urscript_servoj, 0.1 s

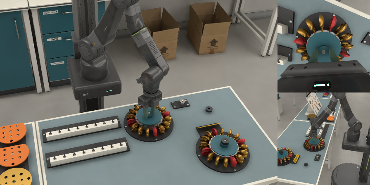R joints -33 38 97 0 44 9, 470 188 58, 0 0 -100, -41 91 0, 35. Torso joints 484. Base. Camera 1700 -256 1313, -72 23 -65, 27 96 3
servoj([-0.5755, 0.6679, 1.6976, -0.0019, 0.7715, 0.1561])
rq_move(174)
set_torso([0.484])
set_base([0.000, 0.000, 0.0000])

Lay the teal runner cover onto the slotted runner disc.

servoj([-0.5741, 0.6813, 1.6969, -0.0018, 0.7620, 0.1547])
rq_move(255)
